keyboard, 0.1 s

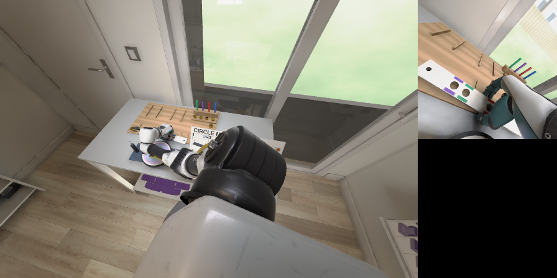R -274 719 570, 6 98 17, 34 -18 92, 39, tips 14 17 124, 23 70 126, 6 73 125, -10 40 66, -22 39 60. Base. Head -67 53. Camera 1549, 0 80 60, 100 0 0

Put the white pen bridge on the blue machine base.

> a1 r6 s2 x19 thumb 1 13 -4 index 0 -6 -2 middle 0 -6 -2 ring 0 0 -2 little 0 0 -1
